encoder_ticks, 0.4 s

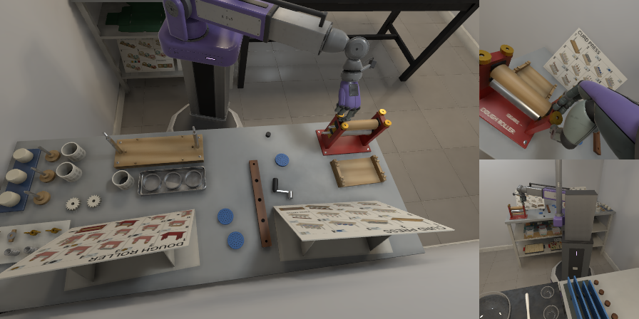R joints -73 94 166 -31 -73 58, 343 664 1036, 0 -2 -100, 95 31 -1, 26, tips 11 25 121, 23 65 122, 6 66 122, -8 29 65, -17 31 57. Torso joints 696. Base. Camera 933 318 1705, -44 -1 -90, -16 98 7
1222,3115,166,1697,1213,2704,26,11,25,121,23,65,122,6,66,122,-8,29,65,-17,31,57,696,0,0,2048

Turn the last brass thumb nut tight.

1305,3117,132,2034,1400,2072,28,13,25,122,23,69,123,6,69,122,-9,31,74,-17,32,65,696,0,0,2048
